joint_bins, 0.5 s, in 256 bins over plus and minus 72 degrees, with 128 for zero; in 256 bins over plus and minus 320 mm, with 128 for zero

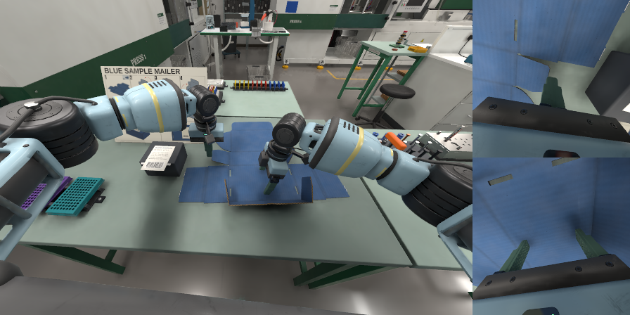R joints 102 24 -81 89 82 -85 -33, 528 -64 16, -2 17 -99, -99 -12 0, 92. L joints 119 20 -101 68 95 -83 55, 612 146 41, -1 4 -100, -13 99 4, 0. Torso joints 404. Base. Head 5 46. Camera 192 8 460, 69 6 -72, 9 -100 0

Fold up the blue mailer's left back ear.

128 128 128 128 128 128 128 213 130 113 132 115 130 122 104 1 129 128 128 128 128 128
